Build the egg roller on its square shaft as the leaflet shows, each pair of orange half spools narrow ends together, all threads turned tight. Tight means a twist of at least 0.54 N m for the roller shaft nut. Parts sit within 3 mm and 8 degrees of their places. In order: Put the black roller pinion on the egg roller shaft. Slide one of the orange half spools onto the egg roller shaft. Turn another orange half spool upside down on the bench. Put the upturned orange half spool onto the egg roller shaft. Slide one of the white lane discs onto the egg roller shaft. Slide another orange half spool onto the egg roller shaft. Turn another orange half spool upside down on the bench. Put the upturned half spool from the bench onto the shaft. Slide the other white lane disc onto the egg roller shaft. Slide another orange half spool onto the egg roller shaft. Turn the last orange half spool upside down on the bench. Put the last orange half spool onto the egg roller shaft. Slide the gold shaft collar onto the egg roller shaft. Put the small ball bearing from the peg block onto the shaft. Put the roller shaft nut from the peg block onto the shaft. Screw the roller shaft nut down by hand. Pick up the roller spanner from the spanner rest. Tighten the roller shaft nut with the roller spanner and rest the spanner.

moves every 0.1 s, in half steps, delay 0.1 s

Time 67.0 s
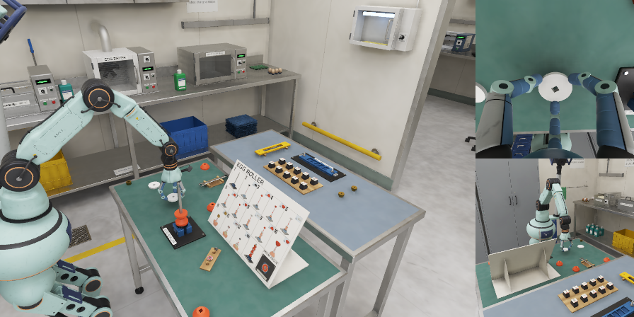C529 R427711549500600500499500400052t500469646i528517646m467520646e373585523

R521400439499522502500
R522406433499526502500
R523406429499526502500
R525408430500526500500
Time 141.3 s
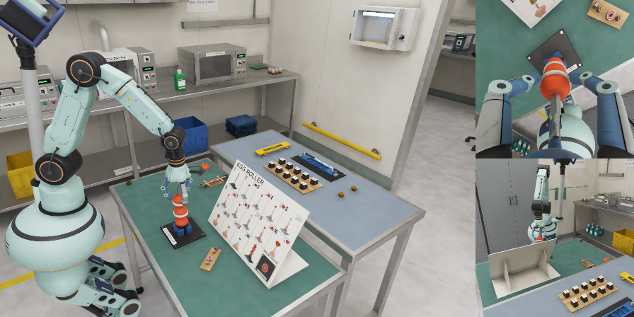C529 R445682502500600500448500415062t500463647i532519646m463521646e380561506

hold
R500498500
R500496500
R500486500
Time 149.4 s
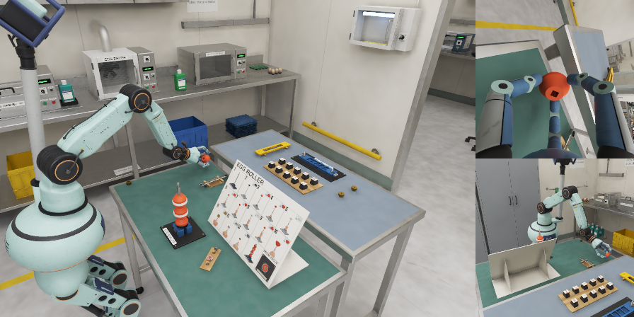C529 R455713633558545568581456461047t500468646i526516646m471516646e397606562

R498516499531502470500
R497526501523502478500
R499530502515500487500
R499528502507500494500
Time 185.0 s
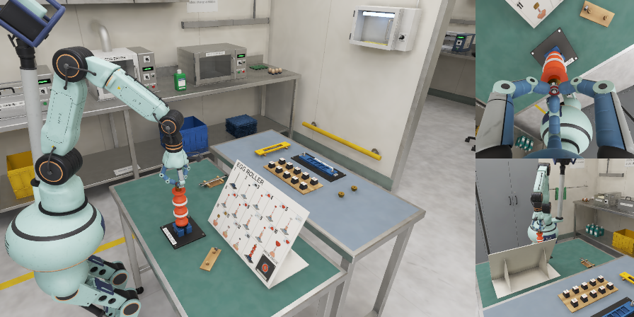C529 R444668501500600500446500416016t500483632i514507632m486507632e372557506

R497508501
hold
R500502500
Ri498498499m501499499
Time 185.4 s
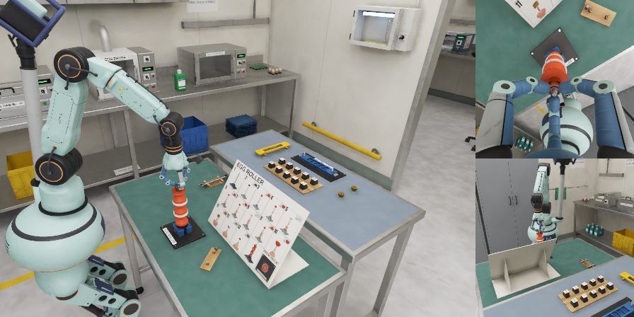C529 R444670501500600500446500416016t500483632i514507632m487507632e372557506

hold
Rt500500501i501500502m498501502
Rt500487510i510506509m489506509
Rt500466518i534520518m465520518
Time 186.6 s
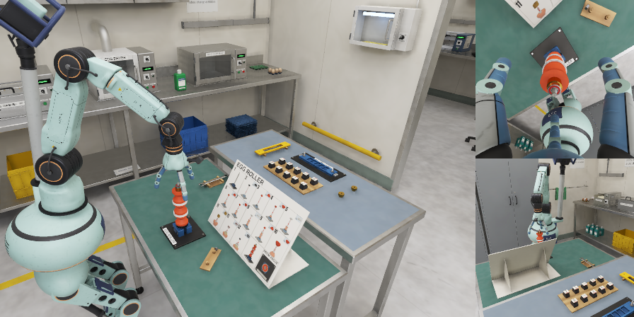C529 R444670501500600500446500416142t500419647i570540647m430541647e372557506

Rt500512500i491495499m509495499
Rt500507500i491495500m509495500
Rt500505500i490494500m510494500
Rt500504500i490494500m510494500
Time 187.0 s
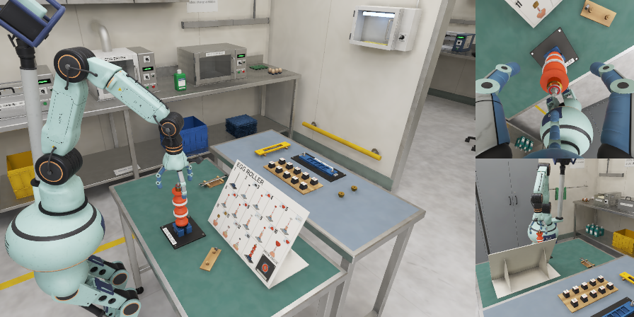C529 R444670501500600500446500416115t500434647i556533647m444533647e372557506

Rt500505500i491494500m510494500
Rt500507500i490494500m510494500
Rt500508500i490494500m510494500
Rt500509500i490494500m510494500
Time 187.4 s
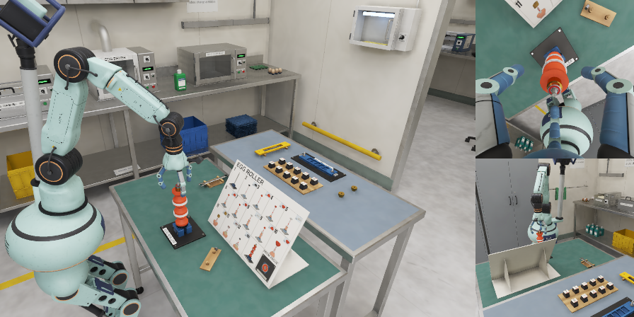C529 R444670501500600500446500416091t500441647i544526647m456525647e372557506

Rt500509500i490494500m510494500
Rt500508500i489494500m511494500
Rt500510500i489494500m511494500
Rt500512500i489494500m511494500
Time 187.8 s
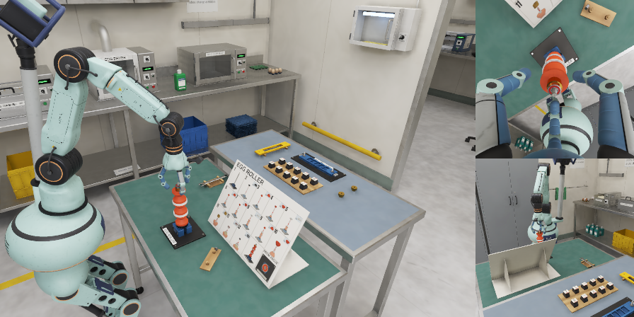C529 R444670501500600500446500416065t500452647i532519647m468518647e372557506

Rt500512500i490494500m510494500
Rt500513500i495497500m505497500
Rt500513500i496498500m504498500
Rt500502499i496498499m504498499
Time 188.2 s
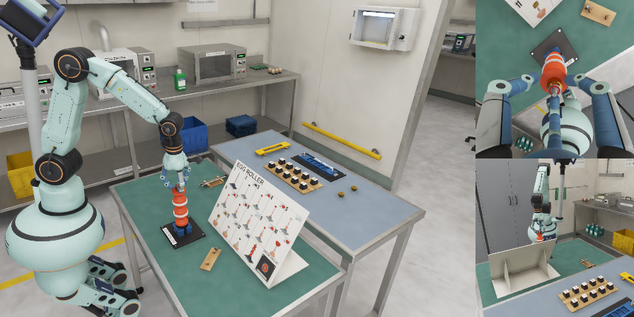C529 R444670501500600500446500416039t500468647i522513647m478513647e372557506

Rt500504498i492495497m508495497
Rt500503499i498499499m502499499
Rt500507499i496498498m504498498
Rt500506499i496498498m504498498
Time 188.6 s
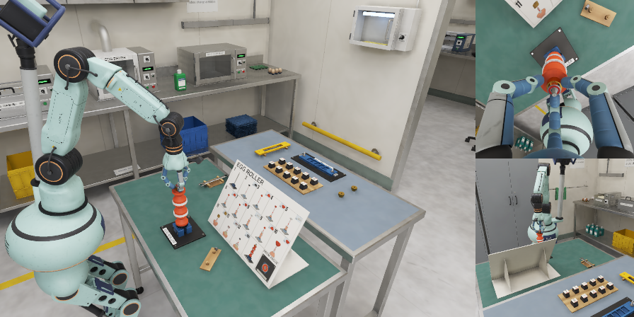C529 R444670501500600500446500416028t500474646i517510645m483510645e372557506

hold
Rt500503500i496498499m504498499
R500498500t500499502i505502502m495503502
Rt500498502i505503503m494503503
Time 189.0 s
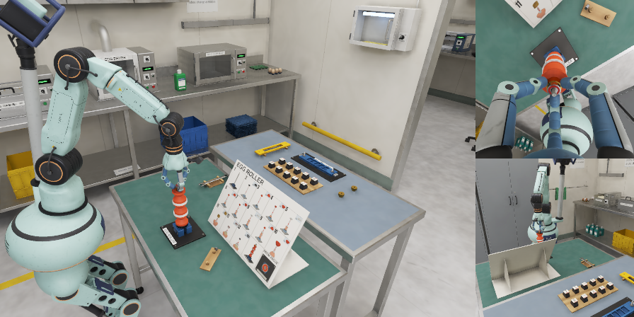C529 R444670501500600500446500416023t500478645i516510645m484509645e372557506

R500492500i506503502m493504502
R500480500i502501500m498501500
R500460496498496495500t500506500i495497500m505497500
R500436487496488489500m505497500
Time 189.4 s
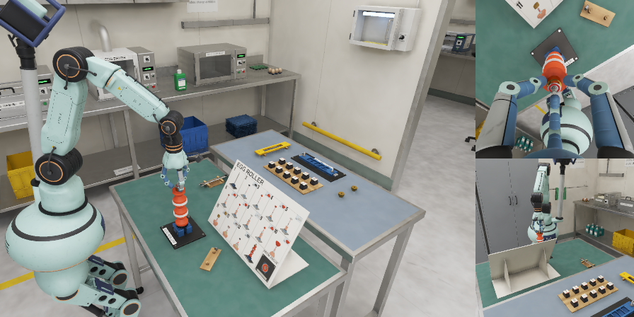C529 R444666501500600500446500416032t500477647i521512647m479512647e369556506

R502436472490470478500t500506500i495497500m505497500
R506458450482450463500t500503499i497498499m503498499
R509476438470436455500t500506498i493496497m507496497
R511482434462432454500t500503499i497498499m503498499
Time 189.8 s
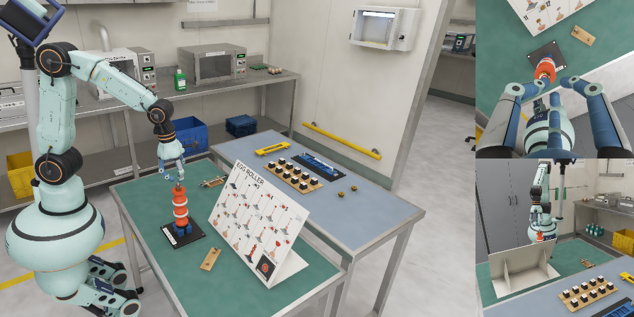C529 R445655493522597494471501404018t500484647i515509647m484509647e353553507

R514490436455432459500t500505498i494497497m506497497
R520502439448434469500t500498501i501501501m499501501
R530518445446434484500
R538538456450436499500
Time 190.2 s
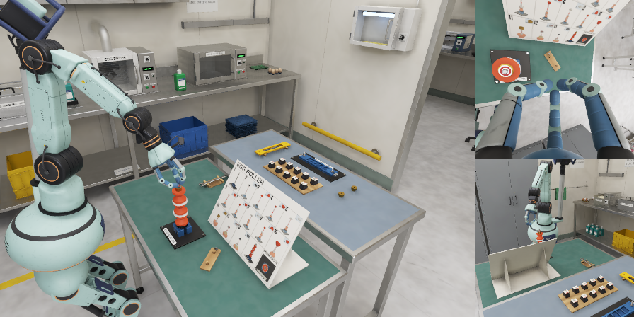C529 R450654479552583483518470406011t500487646i511507645m488507645e349552507

R549560465455436517500
R558580479463436533500
R567596489472436546500
R569604499483438552500
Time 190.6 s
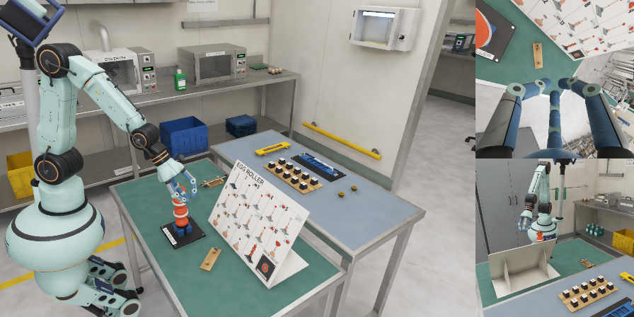C529 R461668473547587483564453439014t500485647i513508646m487508646e373557502

R569606503493440554500
R566604504500440553500
R562608504505442546500
R552610502507452536500
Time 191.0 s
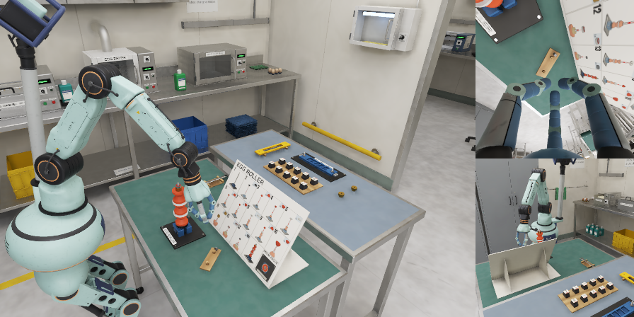C529 R475691474514599494596485479014t500485647i513508646m487508646e404577495

R532590502507468523500
R514562502504484511500
R504532500502494501500
R502516501
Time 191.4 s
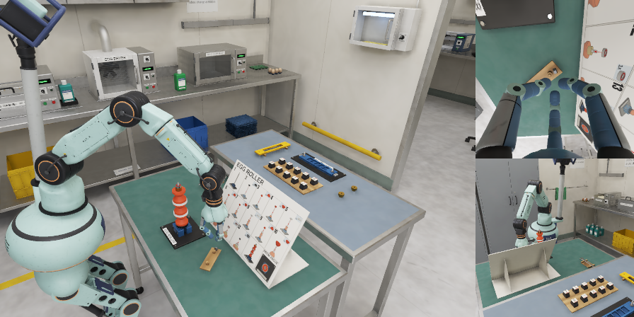C529 R480709475500600499600500499014t500485647i513508646m487508646e415590492

hold
R500502500
hold
hold
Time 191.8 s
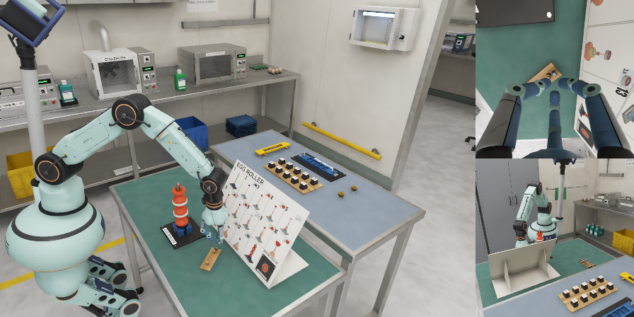C529 R480710475500600500600500499014t500485647i513508646m487508646e415591492

hold
R500520500502506501500
R500540500501512503500
R501546498499512502500
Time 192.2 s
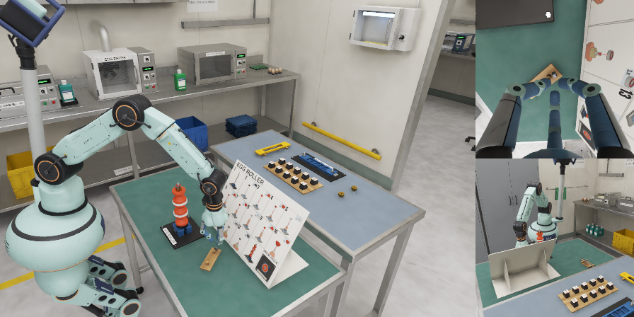C529 R480714475499600500600501495014t500485647i513508646m487508646e417593491

R500540500500506500500
R500534500
R500528500
R500516500
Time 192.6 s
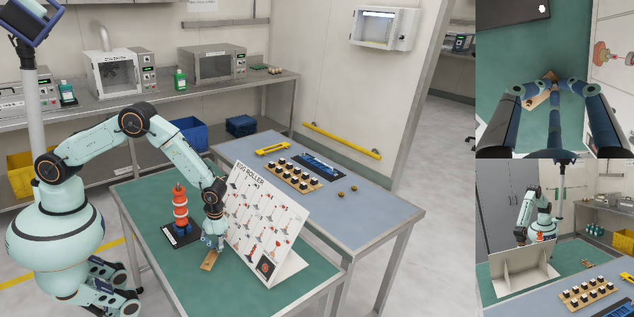C529 R480722474499600500600501492014t500485647i513508646m487508646e420598491

hold
hold
Rt500505500i496498500m503498500
hold
Rt500505500i496498500m504498500
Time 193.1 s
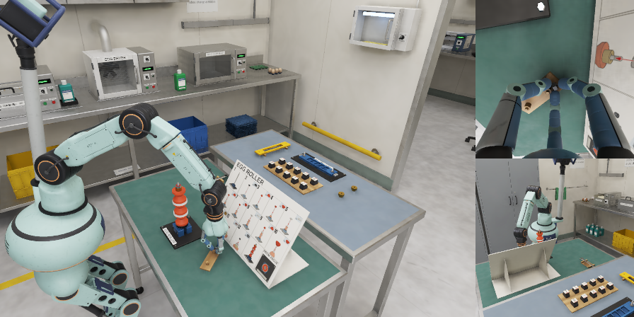C529 R480722475499600500600501492011t500487647i512507647m488507646e420598491

Rt500503500m499500500
Rt500504498i496497498m504497498
Rt500506497i493495496m507495496
Ri494496496
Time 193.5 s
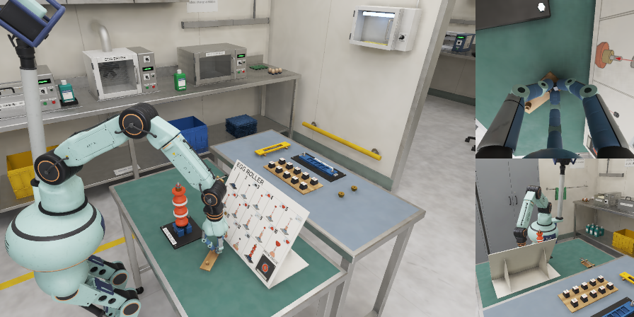C529 R480722475499600500600501492007t500489647i510506647m489507647e420598491

Rt500506497i493495496m507495496
Rm506496497
hold
hold
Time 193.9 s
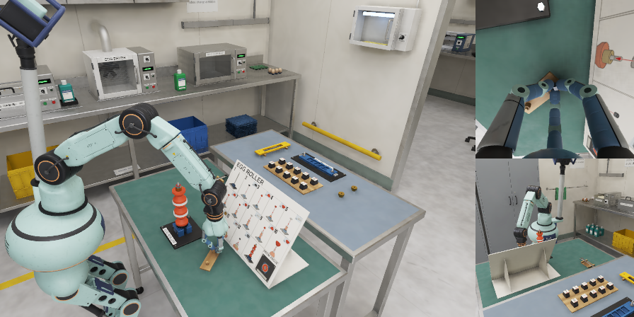C529 R480722475499600500600501492006t500490647i509506646m490506646e420598491

R500498500
R500492500
R500478500m503499499
R494466499
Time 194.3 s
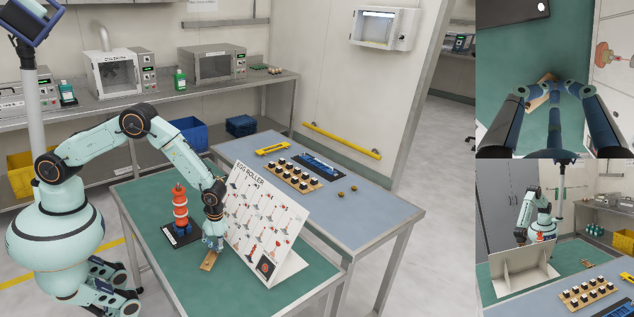C529 R480721475499600500600501492002t500491646i508505646m493504645e420597491

R463464494
R432472486
R420498483
R425522485i495494497
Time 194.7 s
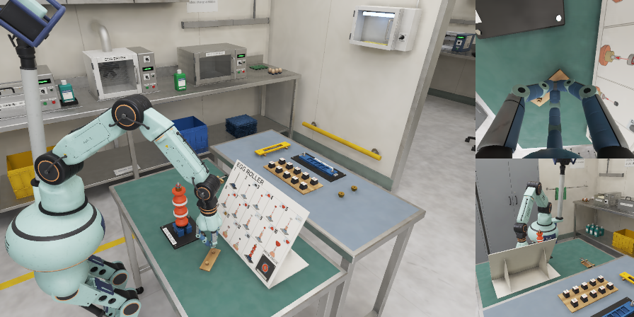C529 R470715473500600500600500492002t500491646i508506646m493504645e413587491

R448534489
R474530495
R490528498
R496524500
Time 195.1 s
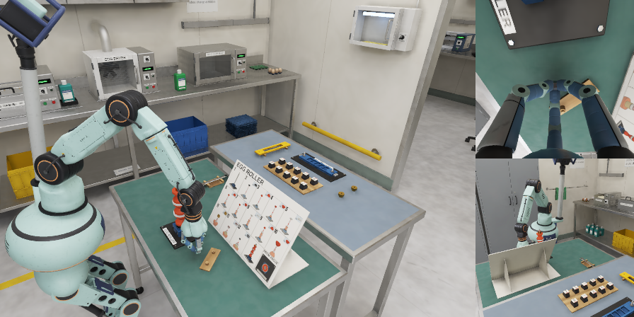C529 R461721471500600500600500492002t500491646i508505646m493504645e413588489

R498516499
hold
hold
Rt500503498i496496497m501500499
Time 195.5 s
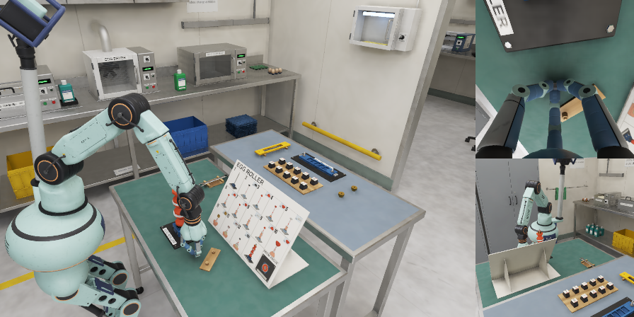C529 R460724471499600500600501492002t500491646i508505646m493504645e414589489

Rt500501500i499498499m501500500
Rt500499500i501501500m499501500
R500498500t500497500i503502500m497502500
R497496497t500495500i504502500m495503500
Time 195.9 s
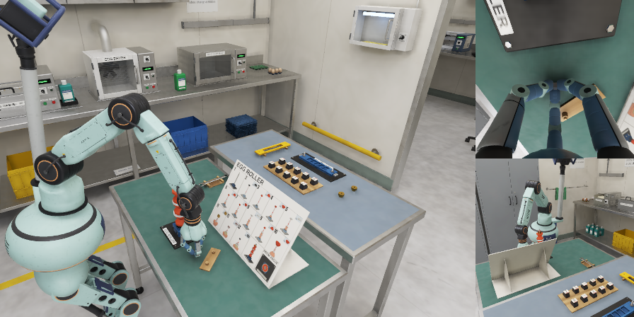C529 R460724471499600500600501492005t500489646i510506646m492505645e414589489

R495492491t500487500i511506500m490506501
R492494488t500489500i509505500m491505501
R491498487m493504501
R489496486m496502501
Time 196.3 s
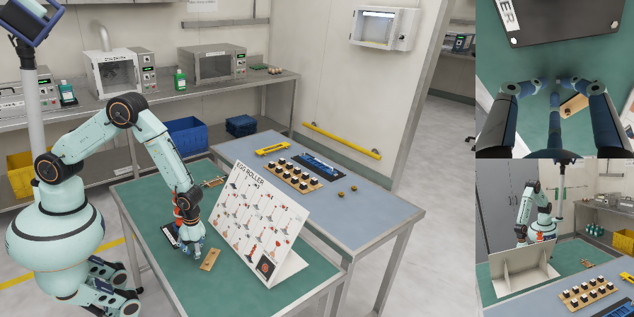C529 R459723468500600500600500492027t500477646i519511646m482511646e413588488

R491488487t500500501m499500501
R498470495t500503500i496497499m504497499
R505452504t500503500i498498500m502499500
R507452510t500503499i497498499m504498499
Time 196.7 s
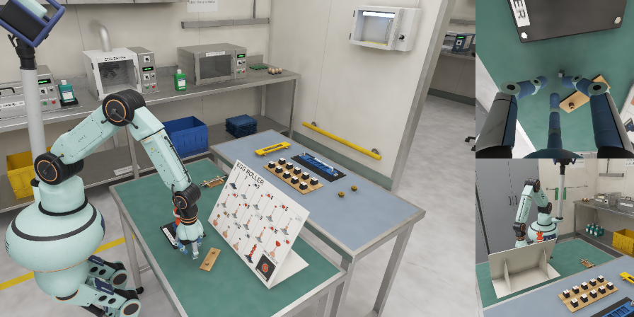C529 R458717467500600500600500492024t500479646i517510646m483510646e410584488

R506466511t500499500i501501501m499500500
R504482506t500503499i497499499m504498499
R503492503t500505499i495497498m506497498
R502498501
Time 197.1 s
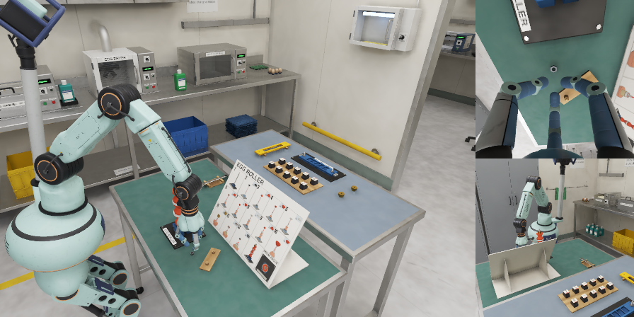C529 R459712469500600500600500492018t500482645i515509645m486508645e408581489

Rt500498501i502501501m496502501
Ri504502502
hold
Ri502501501
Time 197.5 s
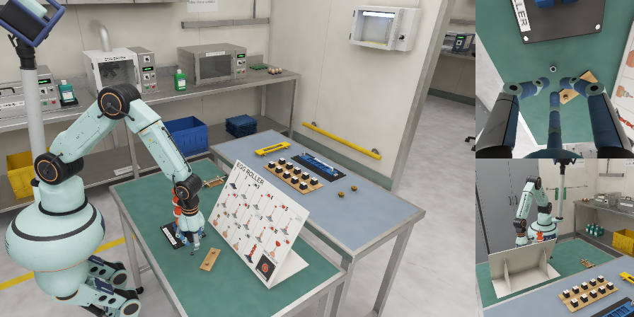C529 R459712469499600500600501492022t500481646i516509646m483510646e408581489

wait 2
Rt500491503i508505503m492505503
Rt500474506i525514506m477513506
Rt500457504i535520504m465520505
Rt500455499i538522500m458524498
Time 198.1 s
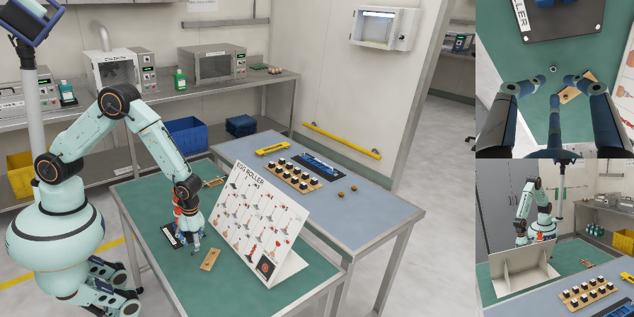C529 R459712469499600500600501492057t500463651i532518651m469518651e408581489

Rt500468496i531518495m474515497
Rt500481495i521512494m480512494
Rt500490497i511506496
Rt500495498i505503498
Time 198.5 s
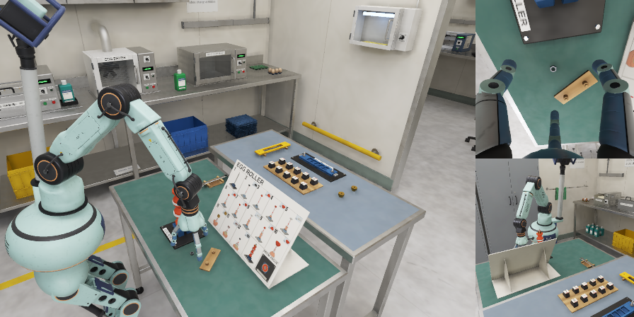C529 R459712469499600500600501492140t500422648i568539648m434538648e408581489

Rt500497499
Rt500498499
Rt500505500i495497500m505497500
R500500500500496500500t500514500i489494500m511494500
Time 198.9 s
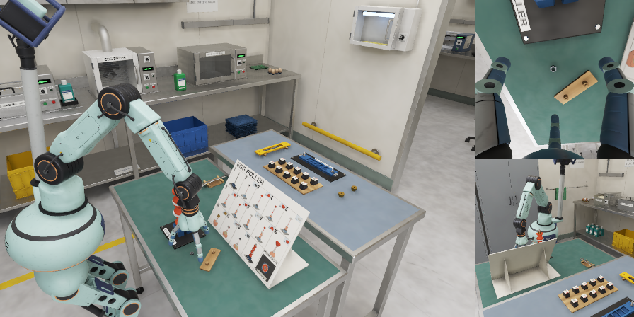C529 R459712469499600500600501492142t500418646i571541647m430541646e408581489

R500500500500490500500m510494500
R499500502500482500500t500509500i491495500m510494500
R499500502500476500500t500506500i490495500m510494500
R499500502500472500500t500505500i490494500m510494500
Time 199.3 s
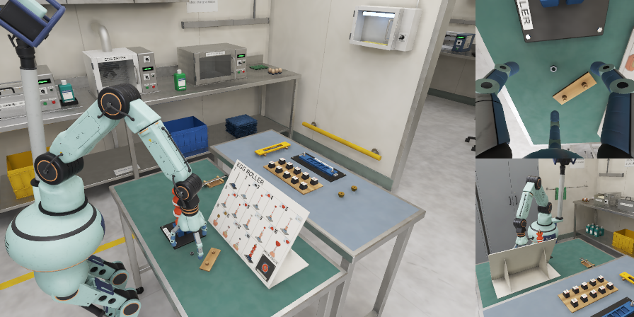C529 R459712469499600500600501502118t500432647i558534647m443533647e408581490

R497500501500470500500t500505500i491494500m510494500
R497500501498470499500t500506500i490494500m510494500
R499500502498470499500t500508500i490494500m510494500
R499500502500468500500t500509500i490494499m510494497
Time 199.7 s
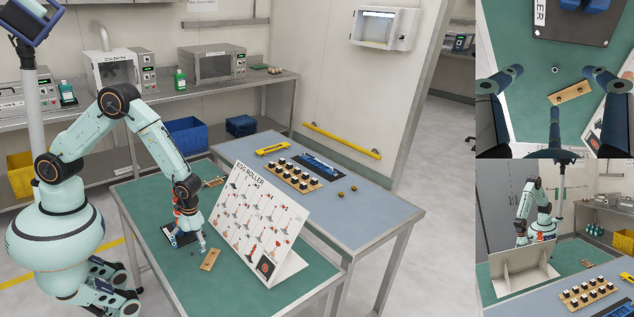C529 R459712469500600500597500524094t500440647i546526647m455526647e407581490

R499500502500468500500t500509500i490494494m510494493
R497500501500470500500t500509500i489494490m510494489
R497500503500470500500t500508500i489494488m511494489
R499500502500470500500t500511494i490495492m510494493
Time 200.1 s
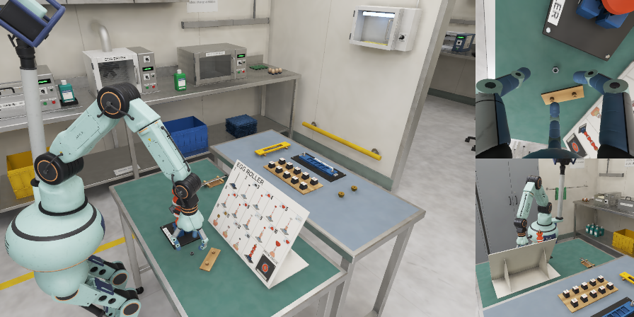C529 R458712470500600500589500546065t500451647i532518639m469518638e407581490

R499500502500468500500t500512490i491495496m509495497
R499500502500468500500t500512488i492495498
R497500501500470500500t500512491m505497499
R497500501500470500500t500509495i495497499m505497499
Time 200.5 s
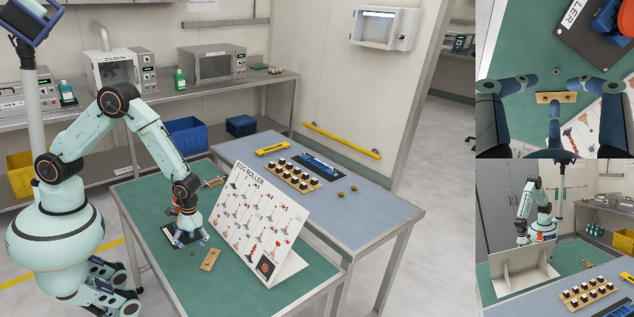C529 R458712470500600500576500566039t500467636i521512633m479512633e407581490

R499500502500470500500t500507499
R499500502500470500500t500505500m502499500
R499500502498468499500t500504500
R499500502498470499500t500503499
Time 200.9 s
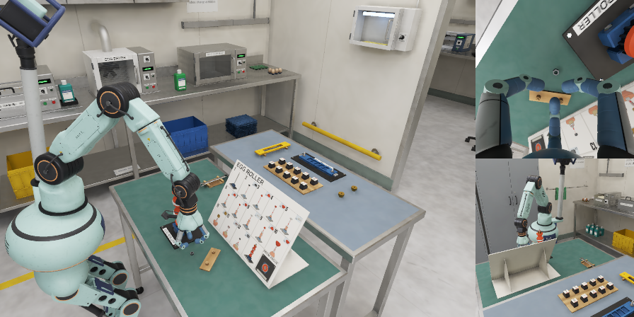C529 R458712470500600500558499581027t500476633i518510632m483510632e407580490

R499500502499470502500t500504498i497498498m503498498
R499500502499470502500t500501499i499499499m501499499
R499500502500470500500t500502499i496498498m504498498
R497500501500468500500t500500501i500500501m501500500
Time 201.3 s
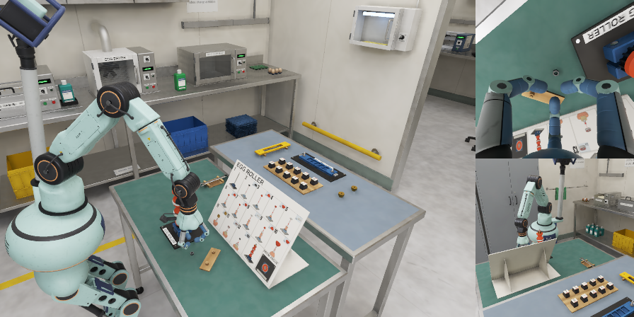C529 R458712471500600500538500592022t500479632i516509631m484509631e407580491

R497500501500470500500t500502500i497499499m503499499
R499500502500470500500t500501501i502502502m497501502
R499500502500472500500
R499500502500480500500
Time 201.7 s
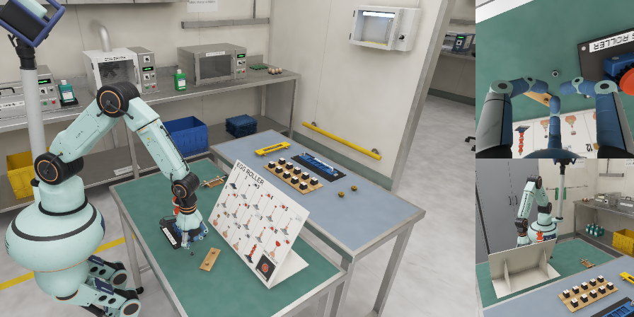C529 R457712471500600500516500599020t500480632i515509632m485509632e407580491

R499500502500488500500
Ri501500500
hold
hold
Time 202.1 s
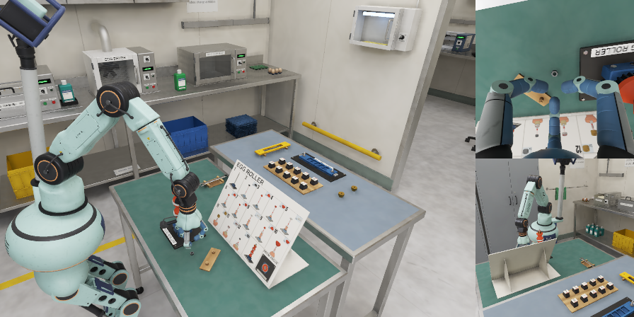C529 R457712471500600500508500600023t500480633i517510633m483509633e407580491

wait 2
R500514500
R500530500
R500544500500502500500
R500552500500504500500
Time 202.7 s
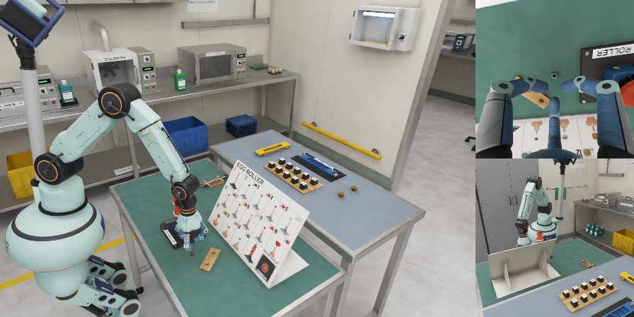C529 R457716471500600500509500600023t500480633i517510633m483509633e410583490

R500546500
R500534500
R501526498
R500522500
